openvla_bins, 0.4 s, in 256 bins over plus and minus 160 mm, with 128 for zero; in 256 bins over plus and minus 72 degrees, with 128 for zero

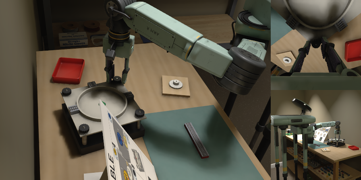R -59 -44 996, -7 77 63, -95 -24 18, 34. Base. Camera 703, 7 -77 -63

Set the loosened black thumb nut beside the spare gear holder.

128 128 128 122 191 180 72 128 128 128
